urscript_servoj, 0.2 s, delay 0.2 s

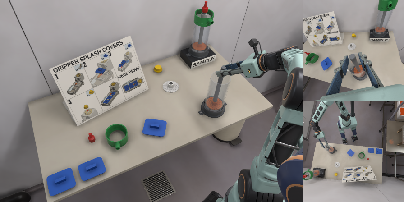R joints 54 6 -15 115 60 55 77, 387 -359 264, 75 0 -66, 0 -100 0, 39. Torso joints 330. Camera 55 435 999, 46 -47 -76, -73 -68 -1
servoj([0.9388, 0.1035, -0.2572, 2.0094, 1.0488, 0.9680, 1.3399])
rq_move(183)
set_torso([0.330])

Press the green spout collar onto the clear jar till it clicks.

servoj([0.9467, 0.0874, -0.2663, 2.0089, 1.0324, 0.9877, 1.3484])
rq_move(178)
